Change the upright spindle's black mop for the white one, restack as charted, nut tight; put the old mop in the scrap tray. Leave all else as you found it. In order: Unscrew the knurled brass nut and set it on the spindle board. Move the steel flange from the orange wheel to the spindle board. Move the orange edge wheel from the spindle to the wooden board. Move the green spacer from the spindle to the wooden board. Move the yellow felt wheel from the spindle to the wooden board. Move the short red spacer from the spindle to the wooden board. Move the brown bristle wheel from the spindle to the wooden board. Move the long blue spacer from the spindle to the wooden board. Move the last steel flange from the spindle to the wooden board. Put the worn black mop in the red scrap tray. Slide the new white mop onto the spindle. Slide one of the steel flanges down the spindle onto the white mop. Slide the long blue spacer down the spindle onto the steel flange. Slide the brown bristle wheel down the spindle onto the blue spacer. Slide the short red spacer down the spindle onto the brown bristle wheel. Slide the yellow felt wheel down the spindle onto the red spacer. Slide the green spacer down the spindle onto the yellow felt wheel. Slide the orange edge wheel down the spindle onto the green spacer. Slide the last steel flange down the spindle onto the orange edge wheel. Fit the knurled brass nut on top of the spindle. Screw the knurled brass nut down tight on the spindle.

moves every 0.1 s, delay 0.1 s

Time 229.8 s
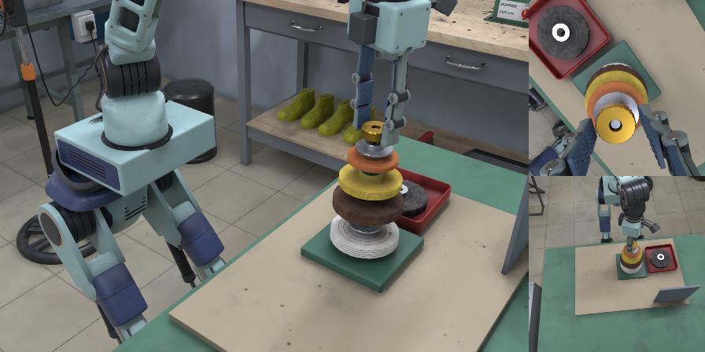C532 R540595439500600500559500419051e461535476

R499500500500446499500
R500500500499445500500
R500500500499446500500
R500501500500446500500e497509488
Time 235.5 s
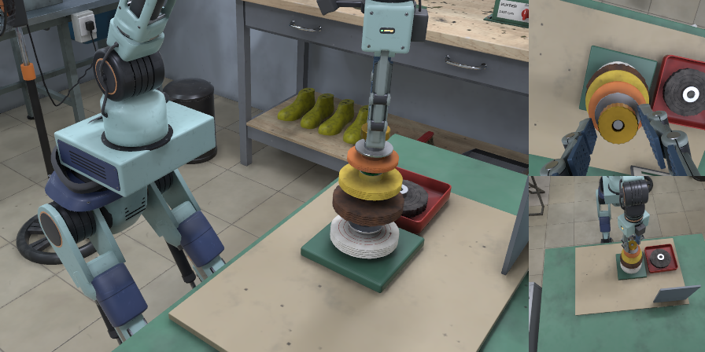C532 R540595439500600500517500599051e469531491

R500500500500456500500
R500501500500447500500
R500501500500445500500
R500500500500445500500
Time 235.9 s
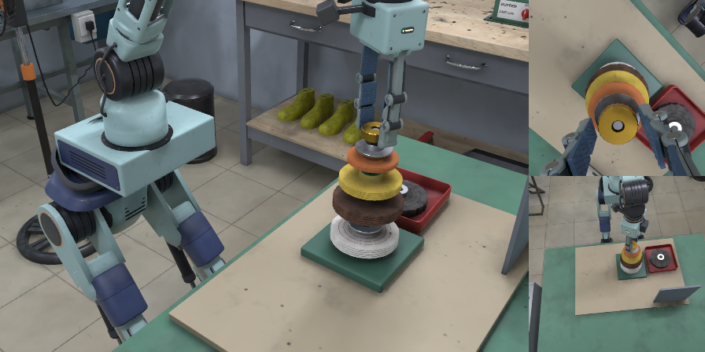C532 R540595439500600500455500589051e468531490

R500499500500446500500
R500500499499446500500e494501492
R500500500499445499500
R500500500500445499500
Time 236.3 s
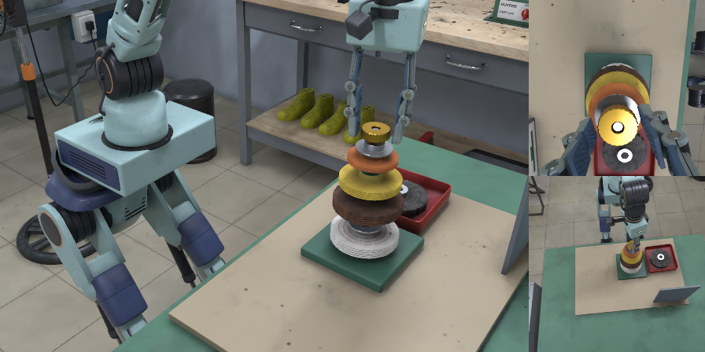C532 R540595439500600500404500527051e466532487

R500500500500446500500
R500500500500446500500
R500500500500446500500
R500500501500446500500
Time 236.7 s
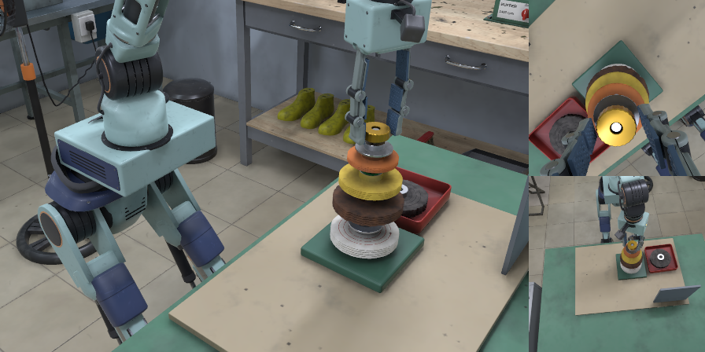C532 R540595439500600500415500448051e464532484

R500500500499446500500e495504490
R500500500499446500500
R500500500500445500500
R500500500500445500500
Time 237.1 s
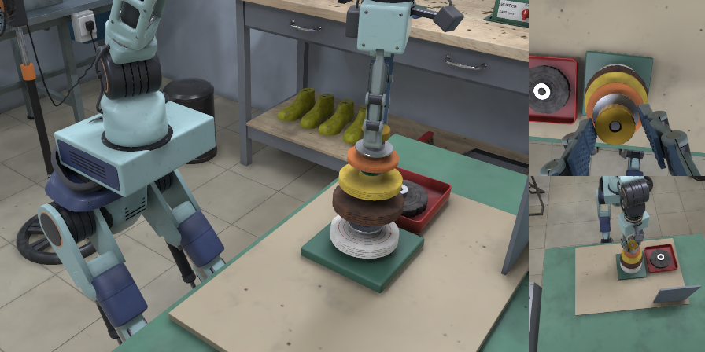C532 R540595439500600500480500402051e462534480

R500500500500446500500
R500500500500446500500
R500500500500446500500e495505489
R500500500499445500500
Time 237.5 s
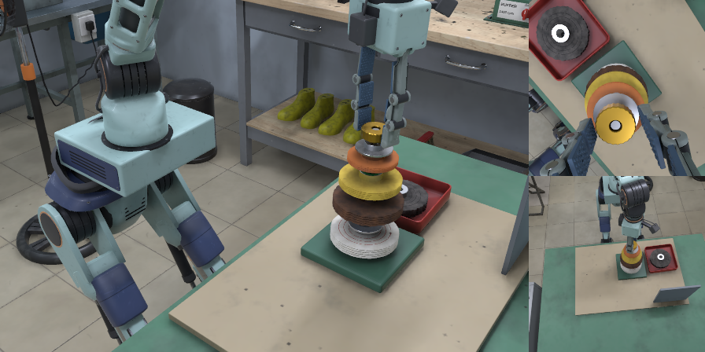C532 R540595439500600500558500419051e461536476

R500501500499446500500
R500500500500446500500
R499500500500446500500e496508488
R500500500500445500500
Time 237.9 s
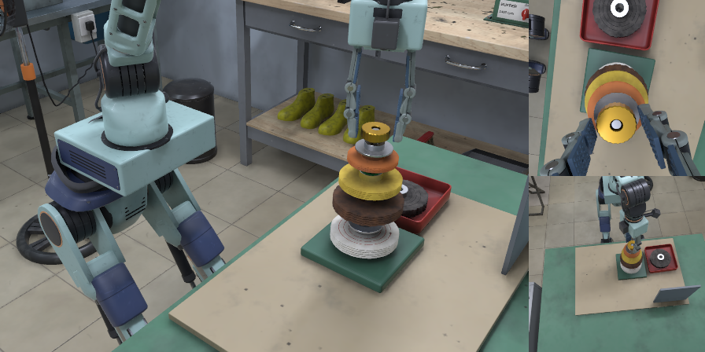C532 R540595439500600500599500488051e460538472

R500500500500446499500
R500500500500446500500
R499500499500450500500
R501501500500469500500
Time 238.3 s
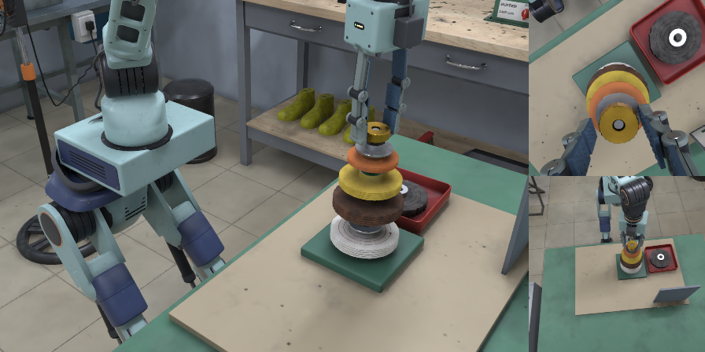C532 R540595439500600500577500564051e458541467

R500500500500489500500
hold
R500500500
R500500500500500500460
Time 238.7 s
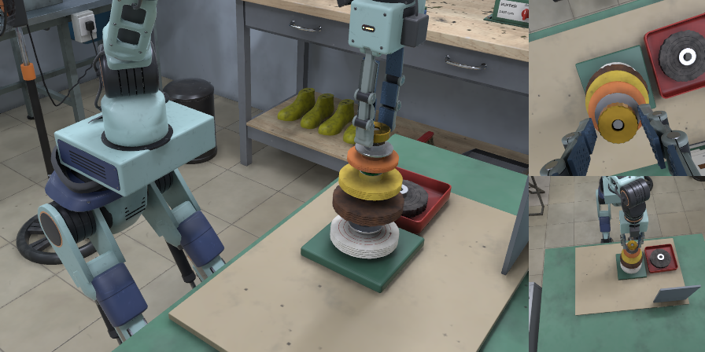C532 R540595439500600500564500577051e458542466

R500500500500500500460
R500500500500500500460
R499500499500500500460
hold
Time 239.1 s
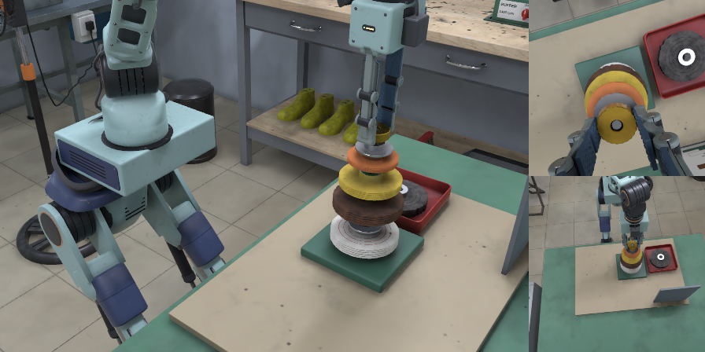C532 R540595440500600500564500577040e458542466

hold
hold
hold
R499500499500523500500
R499500499500546500500e500494507
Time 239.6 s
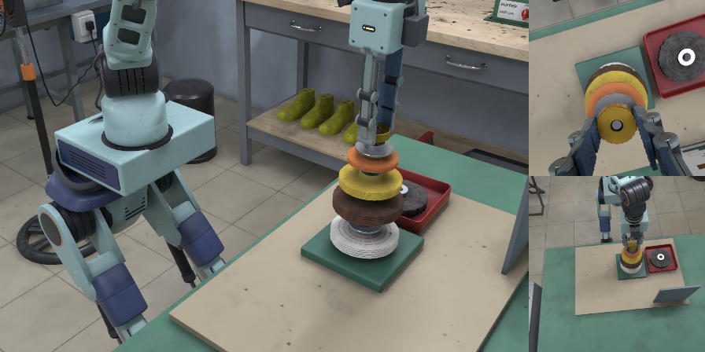C532 R540595440500600500564500577040e458542466

R499500499500554500500
R499500499500555500500
R499500500500556501500
R499500500501555501500
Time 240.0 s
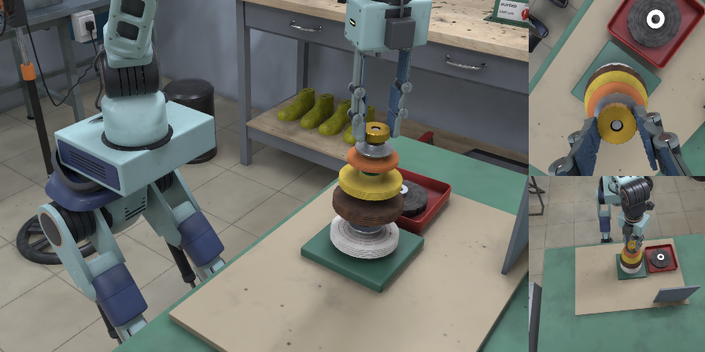C532 R540595440500600500599500514040e459539470

R500500500501555500500e503495508
R500500500500555501500
R500500500500554501500
R500500500500554501500
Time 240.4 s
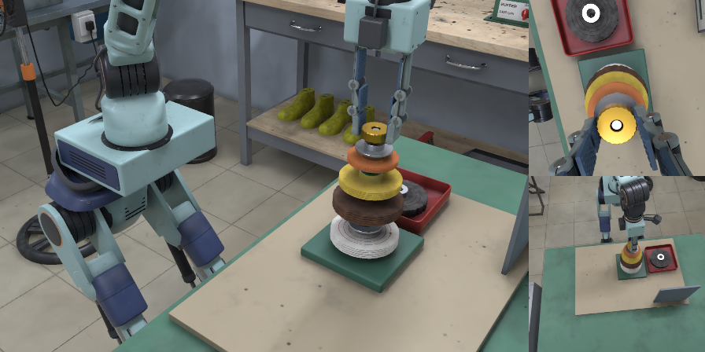C532 R540595440500600500577500436040e460536474

R500500500501554501500
R501500500501555500500
R501500500501555500500e505498505
R501500499501555500500
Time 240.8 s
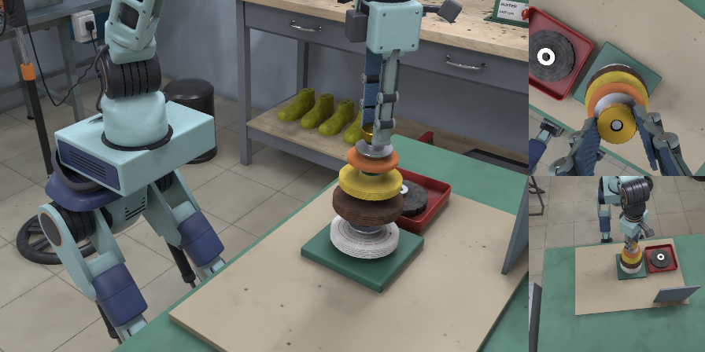C532 R540595440500600499506499400040e461534479

R501500499501554500500
R501500499501554500500
R501500499501554500500
R501500499501554499500
